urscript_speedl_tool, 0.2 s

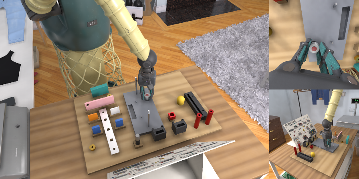R 28 828 745, 0 100 0, -99 0 11, 28. Base. Camera 894, -3 73 69, 100 4 0

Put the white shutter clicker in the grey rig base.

speedl(in_tool([-0.006, 0.001, 0.017, 0.00, 0.00, 0.00]), a=5)
rq_move(255)
set_base([0.000, 0.000, 0.00])
